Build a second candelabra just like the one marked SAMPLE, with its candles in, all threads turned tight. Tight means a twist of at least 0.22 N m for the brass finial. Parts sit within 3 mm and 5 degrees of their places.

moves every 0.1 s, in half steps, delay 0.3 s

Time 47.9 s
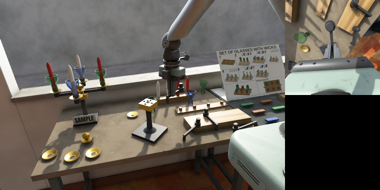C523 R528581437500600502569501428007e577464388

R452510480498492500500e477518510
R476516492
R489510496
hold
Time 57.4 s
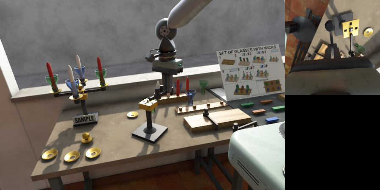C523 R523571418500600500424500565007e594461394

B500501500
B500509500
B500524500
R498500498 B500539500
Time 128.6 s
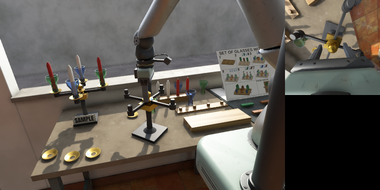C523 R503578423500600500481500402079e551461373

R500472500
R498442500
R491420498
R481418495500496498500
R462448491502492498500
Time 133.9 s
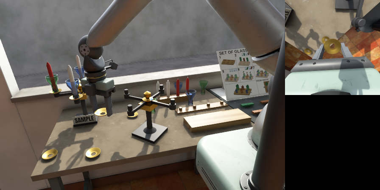C523 R463575395500600501587501451055e535470372

R566508514
R536526508
R515522503
hold
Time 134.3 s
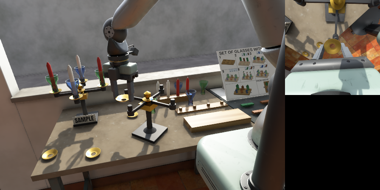C523 R483567399500600500587501451055e552459369

hold
hold
R498502500
R498508498502500500500
R498510498504500497500
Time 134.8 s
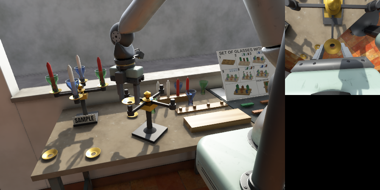C523 R486571399500600500587500451055e553459369

R498510498
R498510500
R500512500
R500512500
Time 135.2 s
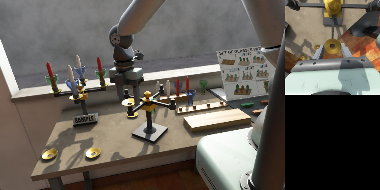C523 R486572399501600502587500451055e552459369

R500512500
R500510500
R500510500
R500512500
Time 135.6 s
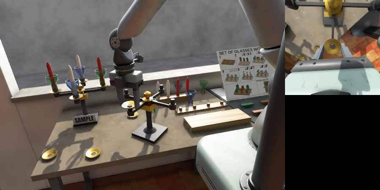C523 R486575399501600502587500451055e551460370

R500512500
R500510500
hold
hold
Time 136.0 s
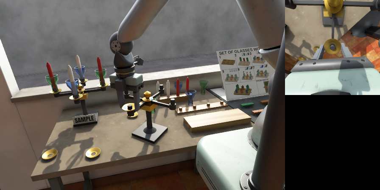C523 R486577399501600502587500451055e549461370

R500500500500500500523
hold
hold
hold
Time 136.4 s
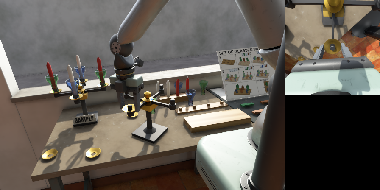C523 R486578399501600502587500451055e549461371

hold
R500480500
R500452500
R495442495498500498500
R486450490497500494500
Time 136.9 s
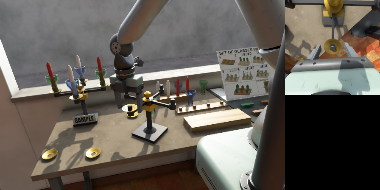C523 R486578399502600502587500451078e549461371

R464480482497500492500
R440512472
R418538474e436540518
R407550481501500504500
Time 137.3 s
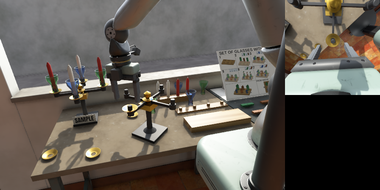C523 R483567398504600501587497452078e552459368

R406560489
R409568492501500506500
R420580498499500506500
R433592500
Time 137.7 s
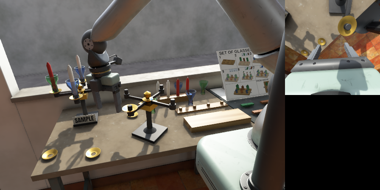C523 R465575393504600500587496452078e539467371

R449600501501500504500
R467604500
R482590501501500504500
R492570501
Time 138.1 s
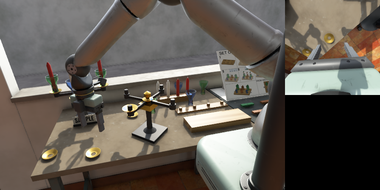C523 R449594392502600499587498451078e523482375

R498540500
R500516500
R500502500
hold
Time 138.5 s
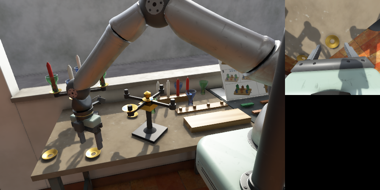C523 R445611392500600500587500451078e514495376

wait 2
R500518500
R500536500
R500540502
R500534502
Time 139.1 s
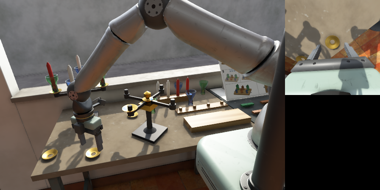C523 R445613392500600500587500451078e513496376

R500520500
hold
R500500500
hold
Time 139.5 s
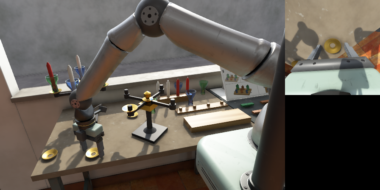C523 R445621392500600500587500451078e511500377

R500500500500500500460
R500500500500500500460
R500500500500500500460
R500500500500500500490
R500494500500500500490
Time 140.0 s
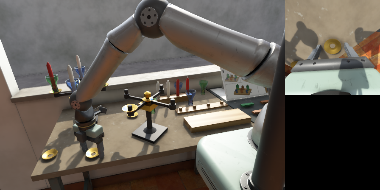C523 R445621392500600500587500451077e510501377

R502468500500500500490
R506436501
R519410503
R531394504
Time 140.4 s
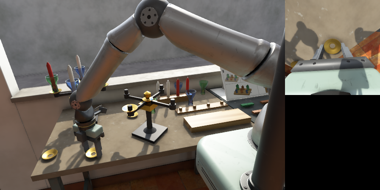C523 R445620392500600500587500451056e511501377

R545390504e562420497
R556396506e571420497
R560398507
R562400507
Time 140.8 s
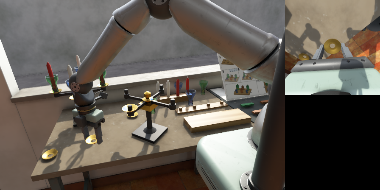C523 R449602392499600500588500452056e519488375

R569408510
R580418514
R595440517
R610460521
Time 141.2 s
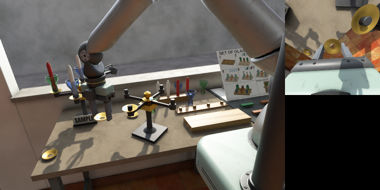C523 R462579394499600500588501452056e535471373

R616478523
R616488523
R616494523
R616500521
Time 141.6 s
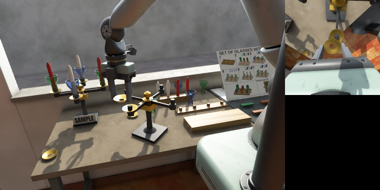C523 R483565398499600500587501452056e554458369

R614510522
R605518519
R576528515
R544534508
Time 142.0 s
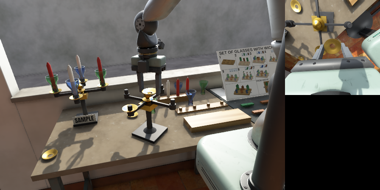C523 R508564403499600500587500451056e571452364

R519524505
hold
hold
hold
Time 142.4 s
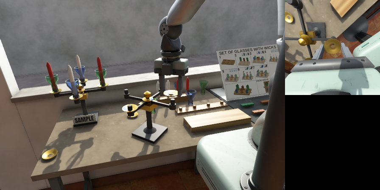C523 R526570406500600500587500452056e577451362

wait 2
R500506498500500502500
R500510498
R500510500500500502500
R500510500
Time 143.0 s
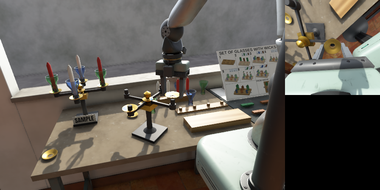C523 R526570406500600500587500452056e576451362

R500512500
R500512500
R500510500
R500510500
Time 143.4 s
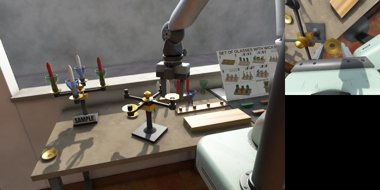C523 R526573406499600500587501452056e576451363

R500512500
R500512500
R500510500
R500510500
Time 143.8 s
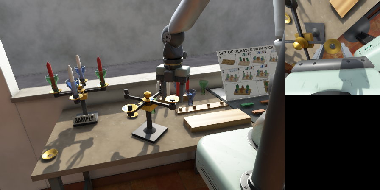C523 R526575406498600500587501452056e574451364

R500508500
hold
hold
R500502500500500500522
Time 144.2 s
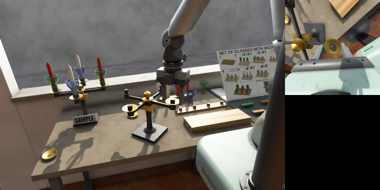C523 R526578406499600500587501452056e573452366

hold
R500500500
hold
hold
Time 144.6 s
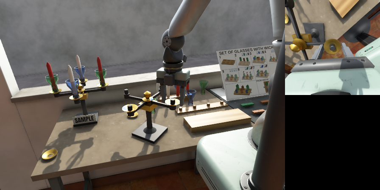C523 R526578406498600500587501452076e572452366

R500478500
R498448500
R487424496500502500500
R468414492498504500500
R440432485496508501500
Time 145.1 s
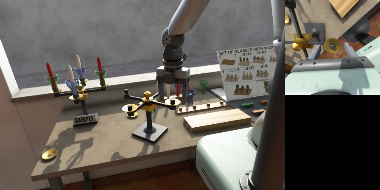C523 R526575406499600500587501452078e574452365

R413464479494512501500
R394498477492514501500
R390520476492514501500
R392534475492514503500
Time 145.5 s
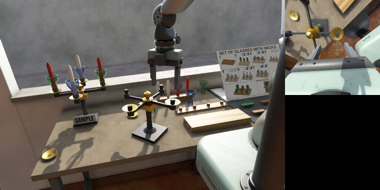C523 R517559403498600499585501447078e579450359

R394544477493514505500
R394550479495514505500
R395554481494514503500
R395556481493516505500
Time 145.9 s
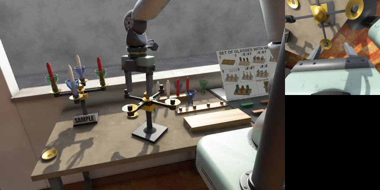C523 R493564398496600493579499438078e564454367

R397556484493516507500
R398556488493516507500
R395556491494518509500
R393556495494522509500
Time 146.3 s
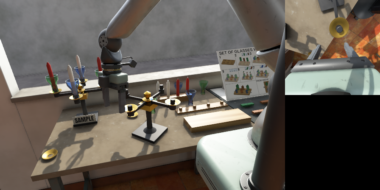C523 R470575393493599488571497430078e546464374

R394554499494522511500
R393554505494522513500
R394554509495524515500
R392554508497522515500
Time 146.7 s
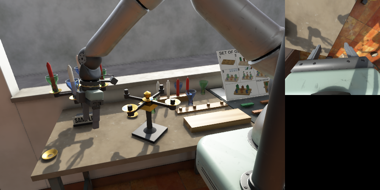C523 R446587391485598485560497420078e529477378

R392552508496520513500
R393552505496518513500
R397552505498516513500
R413546502500512510500
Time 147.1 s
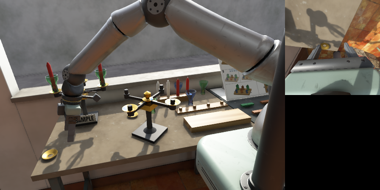C523 R423599392474595484547498412078e515495380

R436538504499508508500
R464522503499506506500
R486508503
hold
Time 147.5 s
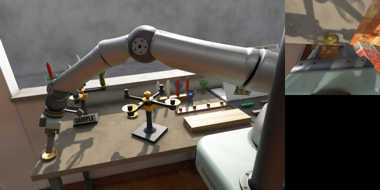C523 R403609392466593485537499407078e504518378

hold
R500518502
R500536502
R500542502
